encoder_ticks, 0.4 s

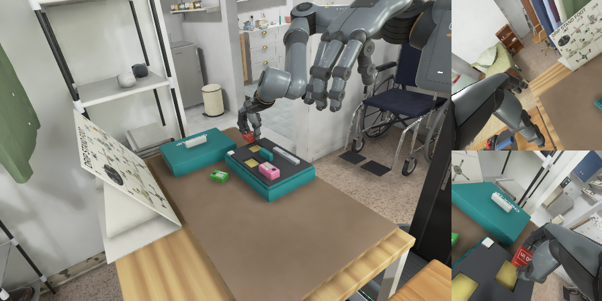R joints 64 86 -82 117 60 -95 140, 516 -418 921, 0 -1 -100, 1 -100 1, 39, tips 16 18 123, 26 73 124, 6 73 124, -13 42 56. L joints 104 47 -70 80 -102 83 -124, 607 -9 1187, 0 0 -100, -100 0 0, 96, tips 17 13 122, 29 -106 123, 6 -107 125, -18 -107 121. Torso joints 649. Camera 953 249 1330, -39 -77 -50, -85 51 -13
2775,3021,1110,3374,2733,971,3635,39,16,18,123,26,73,124,6,73,124,-13,42,56,3232,2579,1247,2955,883,2994,640,96,17,13,122,29,-106,123,6,-107,125,-18,-107,121,649

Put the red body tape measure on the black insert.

2782,2956,1120,3358,2750,924,3684,24,18,34,120,25,65,123,6,64,122,-13,42,56,3232,2580,1248,2956,883,2994,640,96,17,13,122,29,-106,123,6,-107,125,-18,-107,121,649
